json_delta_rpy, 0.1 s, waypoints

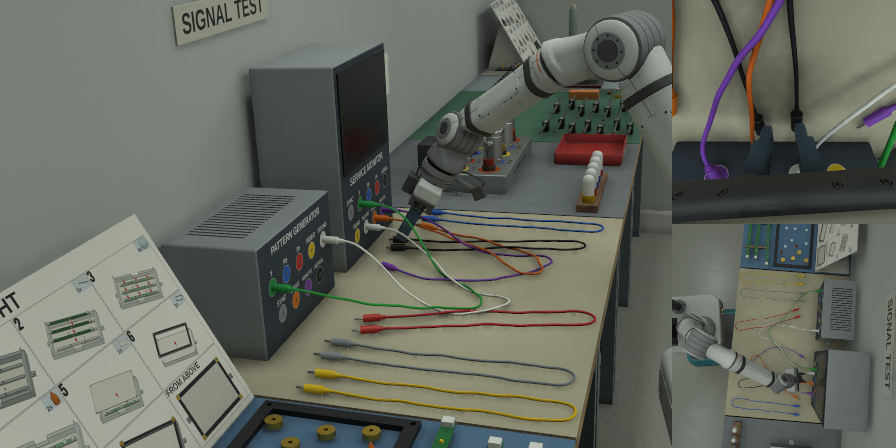R 620 -314 34, 51 0 -86, 0 100 0, 23. Camera 380 1316 631, 21 -92 -33, -98 -20 -7

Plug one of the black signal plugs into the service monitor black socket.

{"arm": {"position": {"x": 1.5, "y": -7.4, "z": 0.5}, "rotation": {"roll": 0.0, "pitch": 0.1, "yaw": -0.5}}}
